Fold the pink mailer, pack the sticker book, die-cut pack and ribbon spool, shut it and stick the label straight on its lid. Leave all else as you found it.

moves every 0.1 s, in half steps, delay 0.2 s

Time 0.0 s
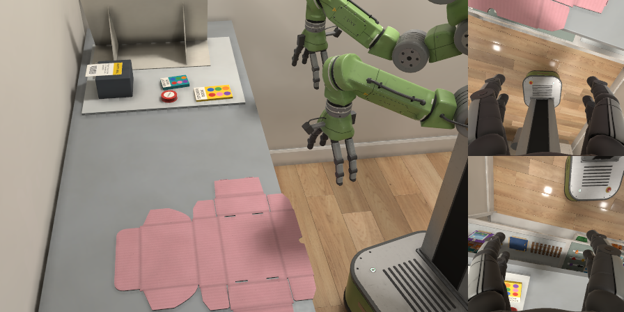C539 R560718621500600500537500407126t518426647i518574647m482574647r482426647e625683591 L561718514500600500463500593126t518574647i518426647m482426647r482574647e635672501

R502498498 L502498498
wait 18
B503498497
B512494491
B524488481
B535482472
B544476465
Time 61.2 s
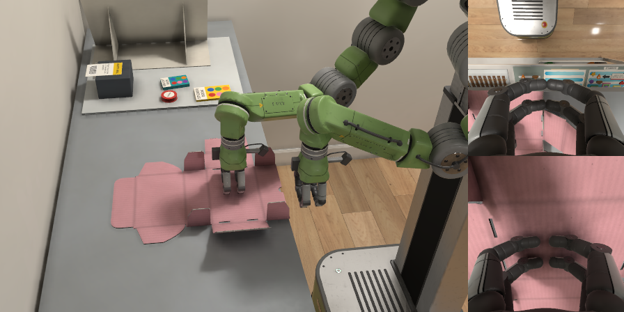C539 R499747521499600500510500400008t518486626i518510626m482510627r482490627e565694559 L545730490500600500510500401000t518507631i518494631m482493631r482507631e618687485

Rt500500504i500501503m500500502r500500502 Lm500504498
Rt500499505i500503504m500502503r500498503
Rt500498505i500505505m500504504r500497504
Rt500497506i500506506m500505505r500495505e508474503
Ri500507506m500506505e508474503 L494502500i500503498r500496498
Rt500496506r500494505e508474503 L492504497m500503498r500497498
Ri500508506m500507505r500493505e508474503
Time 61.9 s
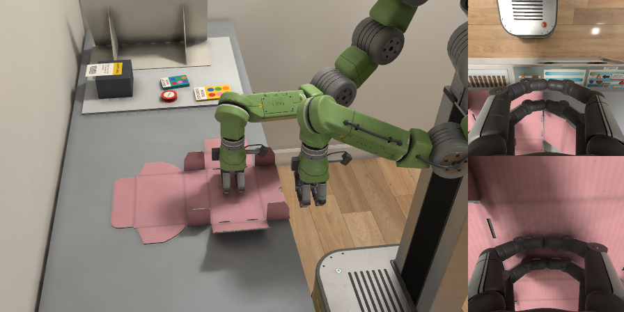C539 R499748521498600499510499400001t518489624i518506624m482507625r482493625e565695559 L545729490500600500510500401000t518507631i518495631m482494631r482506631e618687485

Re508474503
Re508474503 Lt500498498i500502498
Re508474503
hold
Lt500499499
R508528505 L496494500
R508506505i500509506m500508505r500492505 L496476500m500502498
R508474505t500493506i500511506m500510505r500490505 L486460501t500499499i500502499r500498498
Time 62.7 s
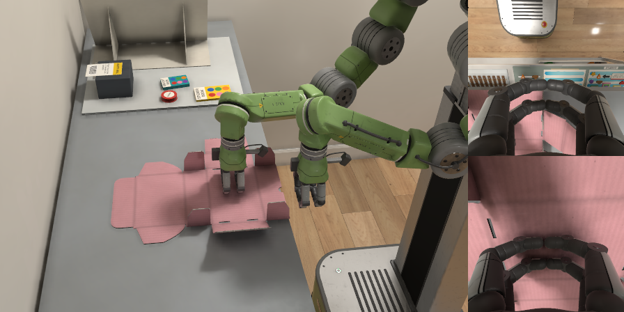C539 R499748521498600499510499400001t518489624i518506624m482507625r482493625e565695559 L544730490500600500510500401000t518507630i518494630m482493631r482506631e618687485

R506432506i500510504m500509504r500491504 L461452507t500501500i500499500m500499499r500501499
R503400516500496500500t500496502i500506502 L437458514t500504500i500494501m500495500r500506500
R503406544498488500500t500496501i500505501m500505501r500495501 L413474516t500505500i500492500m500494500r500507500
R503430574496478498500t500497500m500503500 L397490517i500493500
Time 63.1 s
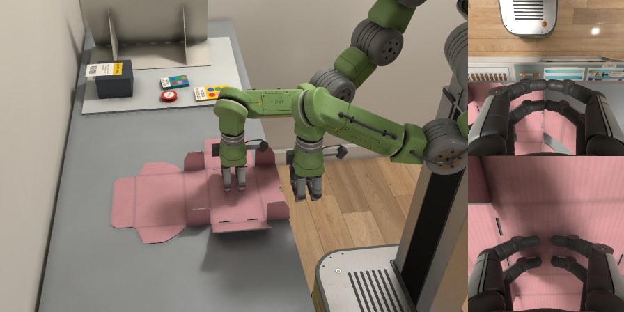C539 R499742521500600500510500400016t518484630i518516630m482516630r482484630e565694559 L540723490500600500510500401000t518508630i518494630m482493630r482506630e614683485

R503462600496470496500t500495500i500505500m500505500r500495500 L389498519t500503500i500496500m500496500r500504500
R502484614496464496500t500498500i500502500m500502500r500498500 L390508519t500503500i500497500m500497500r500503500
R502494618496460496500t500494500i500505500m500506500r500495500 L397524517
R504492617496460498500t500497500i500503500m500503500r500497500 L417548512t500502500i500498500m500498500r500503500
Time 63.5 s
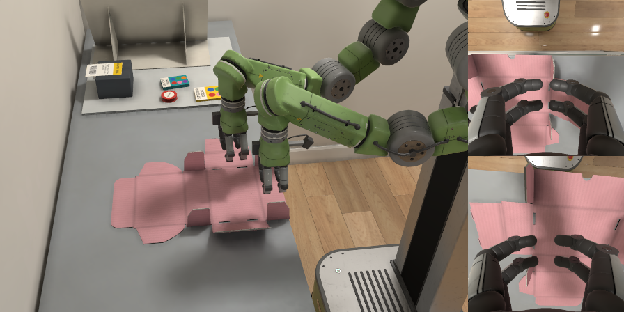C539 R499727535500600497523497403025t518479631i518521631m482520630r482479630e566690565 L520720493501600500510500401010t518513630i518487630m482487630r482513630e592679487

R504494617496460498500t500494500i500506500m500506500r500494500 L451578507r500501500
R505502609496462496500t500498500i500503500m500502500r500498500 L482594503t500502500i500498500m500498500r500502500
R504522590496462496500t500494500i500506500m500506500r500494500 L498584502
R504540564496466498500t500498500i500502500m500502500r500498500 L502562500500498504500t500502500i500498500m500498500r500502500
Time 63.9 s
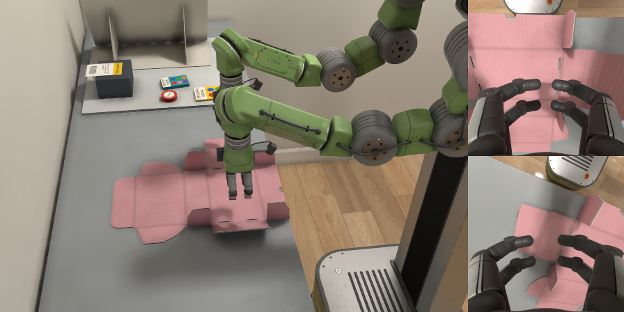C539 R499726559503600494549493413035t518474631i518525631m482525630r482475630e570688576 L502729496502600500510500401015t518515630i518485630m482485630r482516630e577682489

R504548534498478500500t500496500i500504500m500505500r500495500 L504546498e508514499
R501538510500488500500i500503500m500503500 L502536498
R502520498 L502536498
R502504498 L502532498
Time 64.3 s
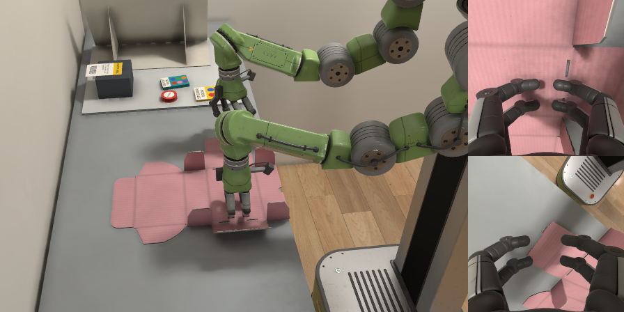C539 R500733573507599492568489427043t518470631i518529631m482529631r482471631e570689581 L501743496501600499511499401019t518517630i518483630m482483630r482517630e578688489

L506526498i500499501m500499501r500501501
Lt500501502m500499502
R496502498 Li500498502r500501502
Lt500501503i500498503m500498503
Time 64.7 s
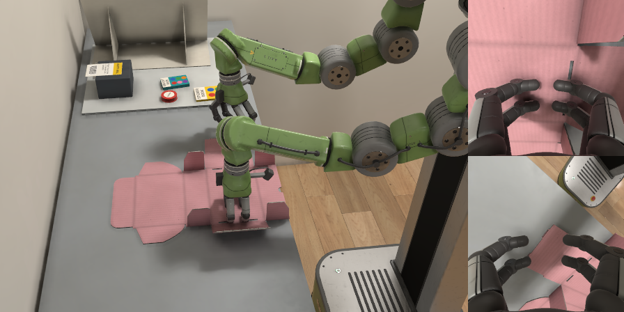C539 R500735573507599492569490429048t518468631i518532631m482532631r482468631e570690581 L501746496499600500511500401019t518517629i518483629m482483629r482517629e578689489

R498508498 Lr500502503
R500522500 Lt500501504i500498504
R498536500 Lr500502503
R498540500 Li500497504m500497503
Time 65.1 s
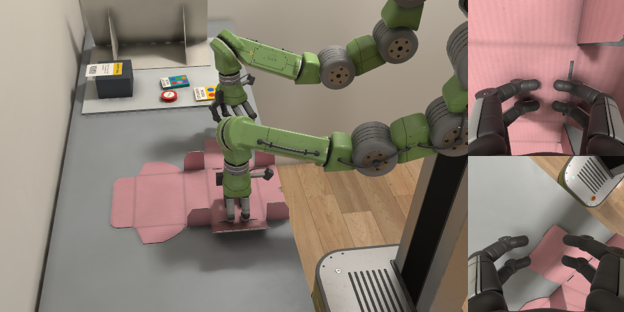C539 R500736573507599492569490429048t518468631i518532631m482532631r482468631e570691581 L501746496499600500511500401019t518518629i518483629m482483629r482517629e578689489

R498538496 Lm500497503
R501530490 Lt500502504r500503503
R501520484
R499510484 Li500496504m500496503
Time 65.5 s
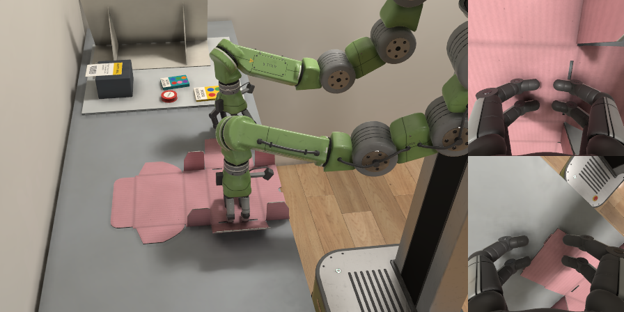C539 R500744573507599492569489429048t518468631i518532631m482532631r482468631e571694581 L501746496499600500511500401019t518517630i518483630m482483630r482517630e578689489

R499500486
R501492490 Lm500496503r500504503
R498492496r500502500 Li500495504
R496502504 Lt500503504
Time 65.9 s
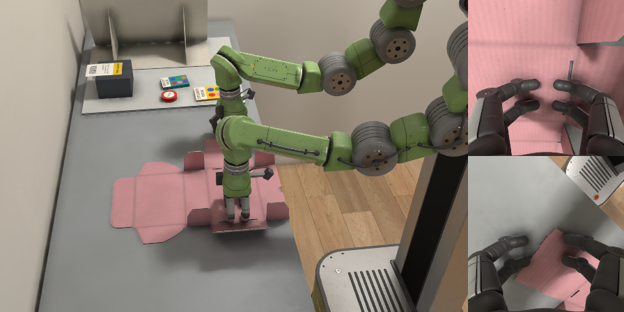C539 R500746571507599493569490428048t518468631i518532631m482532631r482466631e571695580 L501746496499600500511500401019t518517630i518483630m482483630r482517630e577689489

R498508506r500504500 Lm500495503
R498506498 Lr500505503
R499500490r500503500 Li500494504
R501494490
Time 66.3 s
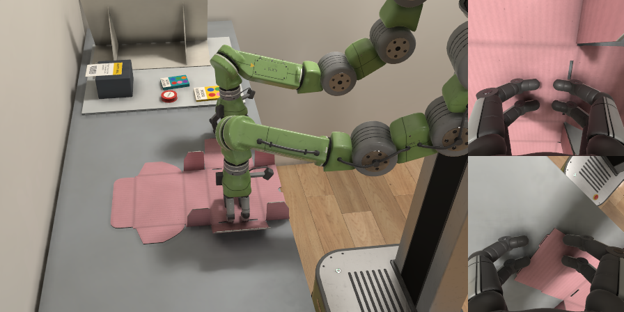C539 R500746571507599492569490429048t518468631i518532631m482532631r482467631e571695581 L501746496499600500511500401019t518517630i518483630m482483630r482517630e577689489

R501484492r500503499
R499472492r500505498 Li500493505m500494504
R499458488
R499444480 Lt500504505r500506504
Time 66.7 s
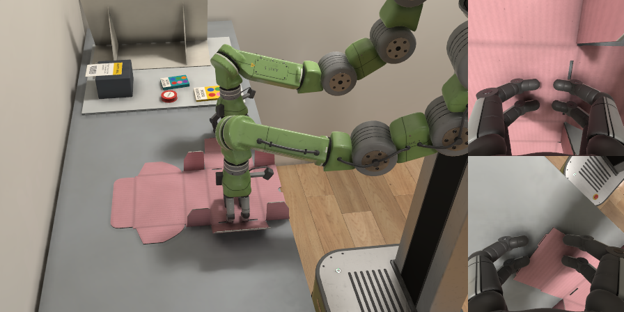C539 R500744570507599493569490428048t518468631i518532631m482532631r482466632e571695580 L501746496499600500511500401019t518517630i518483630m482483630r482517630e577689489

R502436470r500505499
R503432458r500505499 Li500492505m500493504
R503438450r500506499 Lr500506503
R504448442
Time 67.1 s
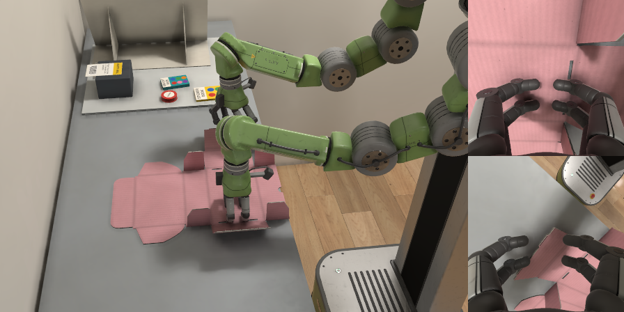C539 R501734567506600493569490428048t518468631i518532631m482532631r482467631e570690579 L501746496499600500511500401019t518517631i518483630m482483631r482517631e577689489

R506460436
R507472426r500505499
R508484418 Lt499505504i500491504
R508492414 Li500491505
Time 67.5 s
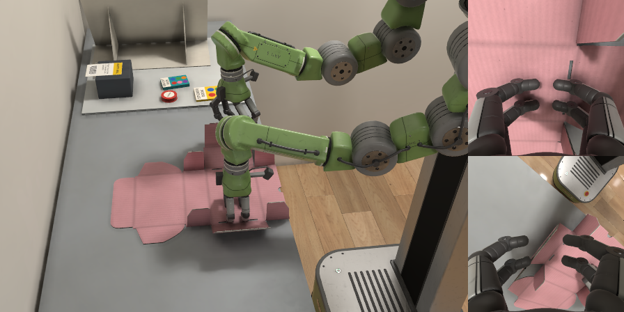C539 R502722557506600493569490428048t518468631i518532631m482532631r482468630e569684575 L501746496499600500511500401019t519517631i518483630m482482631r482518631e577689489

R508500416r500501500
R507508424 Lm500493503
R504512438r500499501 Lt500506504i500491505
R503510462
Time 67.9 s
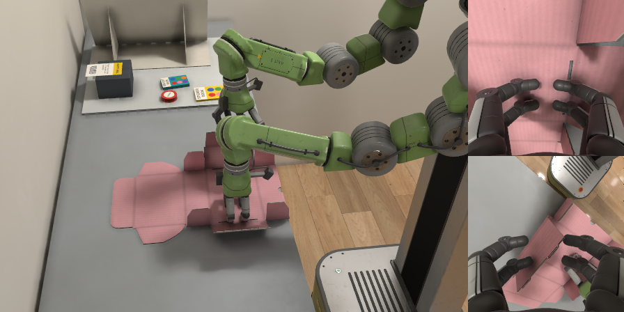C539 R504720540507600493569490428048t518468631i518532631m482532631r482471630e567683568 L501746496499600500511500401019t518517631i518483630m482482631r482518631e577689489

R498500496r500498501 Li500490505
R493478540i500498499
R491460568r500498501
R491452568r500498501 Lt501506504
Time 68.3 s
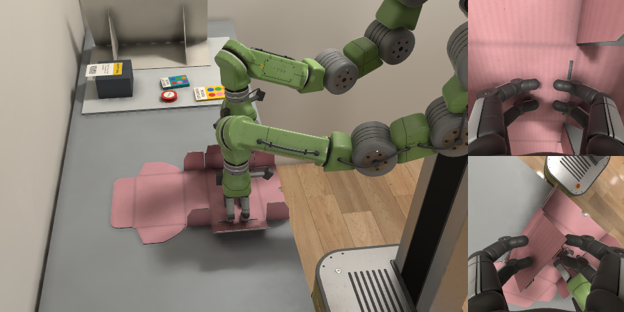C539 R504721531507600493569490428049t518468631i518533631m482532631r482471630e566684565 L501746496499600500511500401019t518517630i518483630m482481631r482518631e577689489

R491460542500504500500m500499500r500501501 L508522499
R489478487502514500500t500503499i500494498m500494498r500506498 L508504497
R488498445504522500500t500508498i500488496m500488496r500513495 L509478493t500502501i500498501m500500501r500500501
R489518429506526500500t500500501i500500501m500499500r500501500 L505442490t500496498i500506497m500506497r500494497
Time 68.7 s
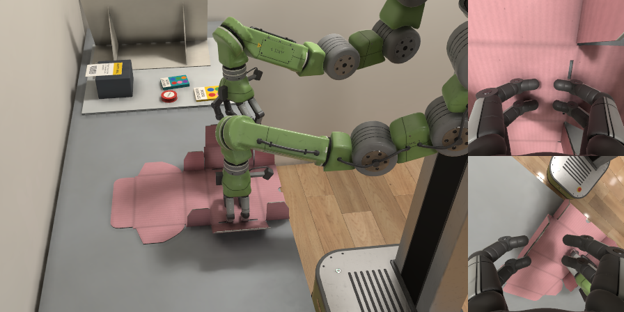C539 R503712543507599492568490428048t518468631i518532630m482532631r482468631e567675570 L501746496499600500511500401020t519518631i518482631m482481631r482519631e577689489

R494532435504526502500t500503501i500498502m500498502r500501502 L507412488t500491494i500515492m500513493r500487493
R498546448504526504500t500501500i500500501m500500501r500500501 L517402489t500488493i500518490m500517491r500484491
R499554458504526504500t500501500i500500501m500500501r500500501 L535412490t500498500i500501501m500502501r500499501
R500562466502526504500t500505500i500496500m500497500r500503500 L559436492t500502502i500499502m500500502r500500502
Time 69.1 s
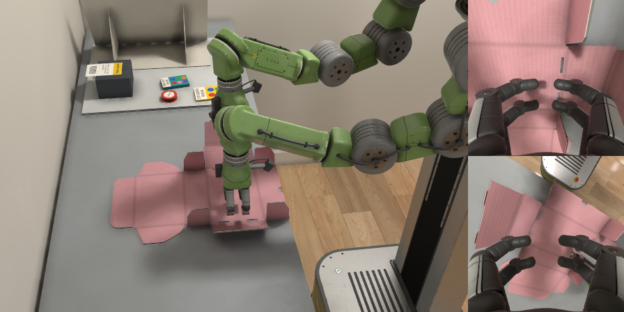C539 R500716531506600494555492417039t518471631i518527630m482526630r482474630e563679564 L501736494500600500511500401016t519517630i518484629m482484629r482515629e578686488

R500568472502526502500t500504499i500494498m500494498r500506498 L581462493t500506504i500495505m500495505r500505505
R501572480502526502500t500501500i500499500m500499500r500501500 L595482494t500502501m500498502r500501502
R501570490504526504500t500503501i500496501m500496501r500504501 L601490493t500496499i500504499m500504499r500496499
R502564496504524504500t500503500i500497501m500497501r500503501 L601494493t500498500i500499500m500500501r500500501
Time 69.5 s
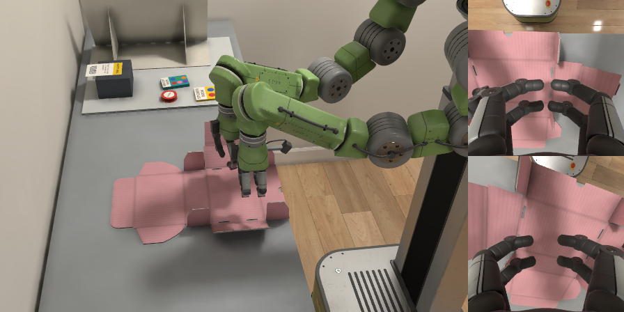C539 R499728523503600496538495408031t518476630i518523630m482523630r482477630e563688559 L512722492499600500511500401010t519515630i518489629m482489629r482511629e587681487

R502554500502524504500i500496501m500496501r500504501 L597502494t500495499i500505498m500505498r500495498
R502542502502526502500t500504500i500495500m500495500r500505500 L590524496t500499501i500499501m500499501r500500501
R502532502502522502500t500504500i500496500m500496500r500504500 L574540497t500496501i500503502m500504501r500496501e571518495
R500530500502512502500 L548546499t500496501i500503502r500497501
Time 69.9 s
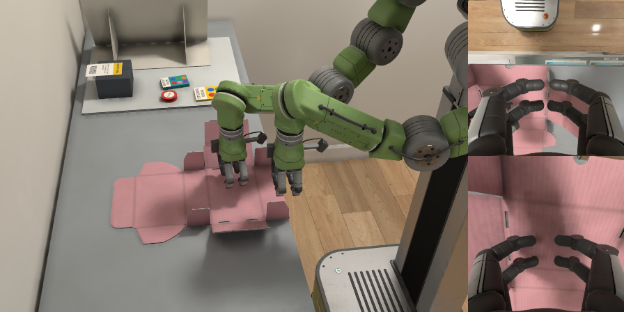C539 R499742521501600499521499402024t518479630i518519631m482519630r482481630e565694559 L532721491499600500511500401007t519512630i518490629m482490630r482510630e606683486

R502534500t500503500i500498500m500498500 L526538502t500495501i500504501m500504501r500496501
R502538502t500501499i500495498m500495498r500505498 L510520501t500495500i500504500m500504500r500497500
R504546504t500505498i500490496m500490495r500511495 Lt500498498i500505497m500505497r500495497
Rt500508497i500485493m500485492r500516492 Lt500494495i500511493m500511493r500489493
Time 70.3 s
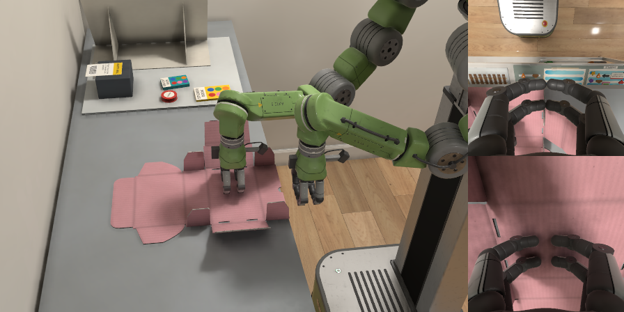C539 R499747521499600500510500401015t518483629i518515629m482515629r482485629e565696559 L544729491500600500511500401000t519508631i518493631m482493631r482507631e618687485

Ri500488496m500488495r500512495 Lt500498498i500505497m500505497r500495497
Rt500504503i500495501m500494500r500505500 L494502500
Rt500500504i500501503m500498502r500502502 Li500503499
Rt500498505i500505504m500502503r500498503 L494510500t499499499m500504498r500496498
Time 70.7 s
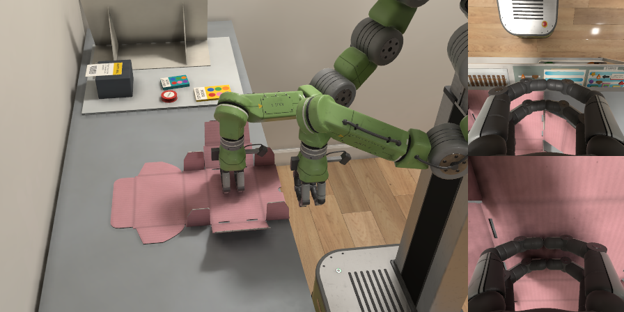C539 R498748521499600499510500401000t518490623i518504623m482507624r482493624e565696559 L544730491500600500511500401000t519506630i518495630m482494631r482506630e618688485

Ri500506505m500504504r500497504 L490534501i500503498
Rt500497505i500507505m500505504r500496504 L486552501m500503498
Rt500496506i500508506m500505505r500495505 L486550501r500497498
Rt500495506m500506505r500494505 L484536499
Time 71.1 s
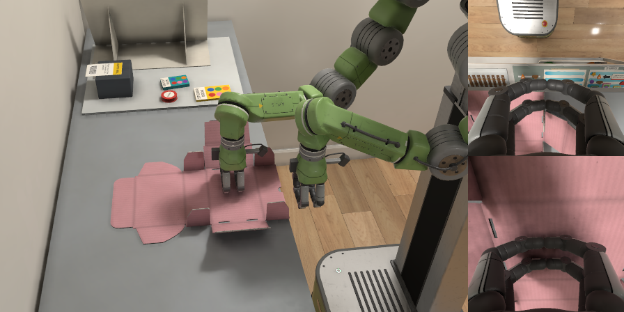C539 R498748521498600499511499401000t518491624i518504624m482507625r482493625e565696559 L544733491500600500511500401000t518507631i518494631m482494631r482506631e617689485

Ri500509506 L478518499
Rm500507505r500493505 L474502496i500502499m500503498
L468484496
Ri500509506 L464474498r500497498
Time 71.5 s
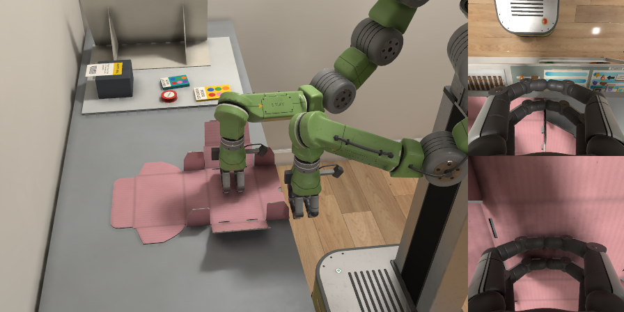C539 R498748521498600499511499401000t518491624i518505624m482507625r482493625e565696559 L541740491500600500511500401000t518507630i518495630m482494631r482506631e615693485

L458470497m500502499
L454472495r500498499
R510538507t500494506m500507505r500493505 L450476495m500501499r500499499
L446482494
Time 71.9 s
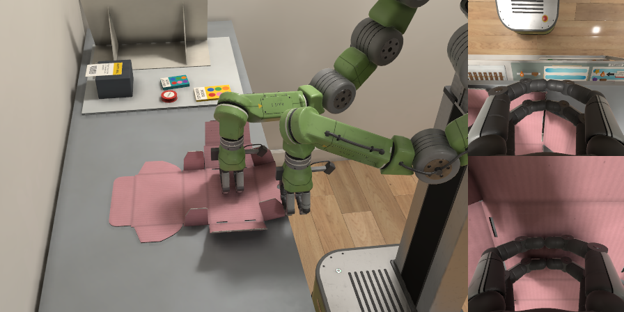C539 R498748521498600499510500401000t518491624i518506624m482508625r482492625e565695559 L535736490500600500511500401000t518507630i518494630m482494630r482506630e609691486

L446492496r500499499
Rm500506505 L448502495
L450510495t500499499m500501500
L458516495m500500501
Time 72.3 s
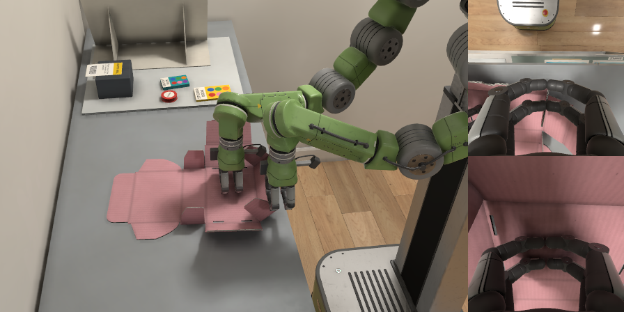C539 R497748521498600499510500401001t518491624i518507624m482508625r482491625e564695559 L525731489499600500511500401000t518507630i518494630m482494629r482506629e599688486

L474516496m500500501r500499501
L488506497
L492486497500500502500
L478466497499500508500
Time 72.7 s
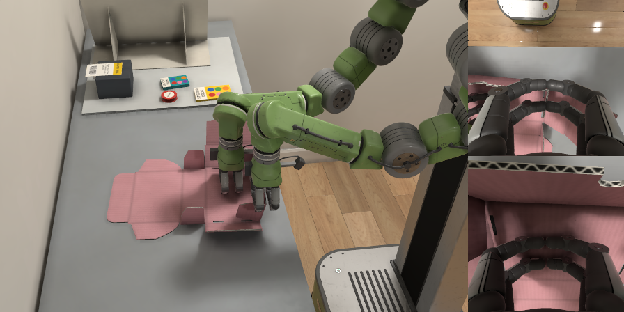C539 R497748521498600499510499401001t518491624i518507624m482508625r482491625e564695559 L517731488499600500511500401000t518507630i518494630m482494628r482506628e592688486

L448460493499500516500r500499500
L416466490499500520500
L393480489496500524500
L379490488496500526500m500502499r500498499e436492500
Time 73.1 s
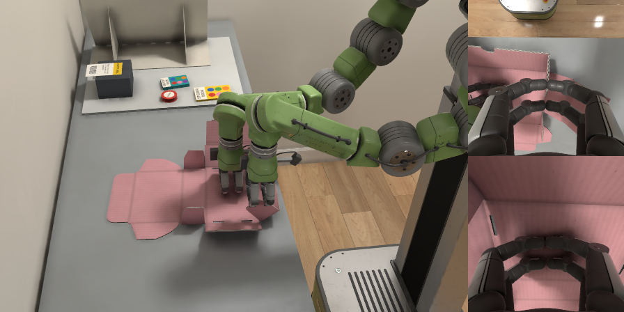C539 R497748521498600499510500401001t518491624i518507624m482508625r482491625e564695559 L512726487493600499511500401000t518507630i518494630m482493629r482507630e589686486

L373496487496500526500
L375506488498500526500
L381528488498500526500
L397548489498500524500
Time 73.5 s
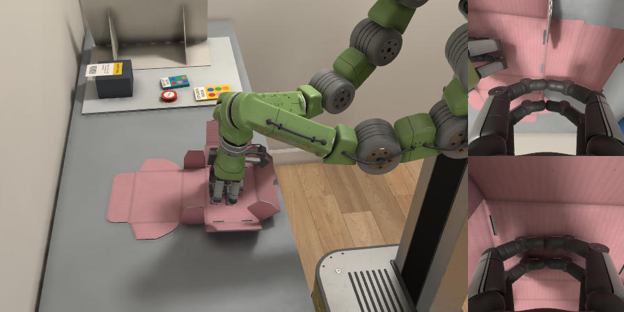C539 R497748521498600499510499401001t518491624i518507624m482508625r482491625e565696559 L488723484477597497511499401000t518507630i518494630m482493629r482507629e576684485

L424560493
L452560497
L476560498i500500501r500498499
L492546499t500494497i500507496m500510495r500490495
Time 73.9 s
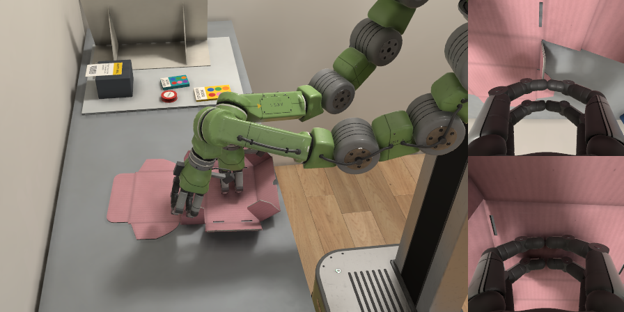C539 R497748521498600499510499401001t518491624i518507624m482508625r482491625e565696559 L466730482464593496511500401000t518508630i518496628m482493629r482507629e564683485

L512528503t500488492i500516489m500518488r500482488
L528512506t501484489i500521483m500524482r500476482
L538498507
L544490507i500522483
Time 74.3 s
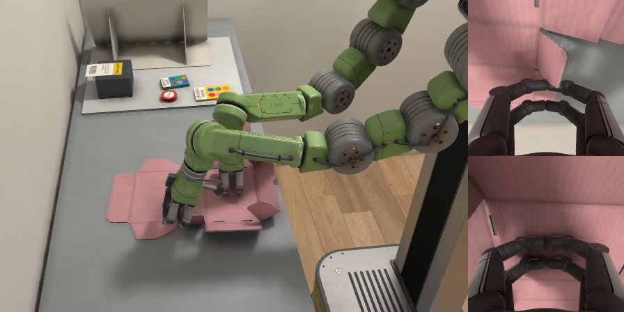C539 R497748521498600499510499401001t518491624i518507624m482508625r482491625e565696559 L462737481462593496511500401000t518506629i518496629m482494629r482506629e563684485

L546488507
L546486507
L552488507501500492500t499484489m500524482r500476482
L560492508501500484500
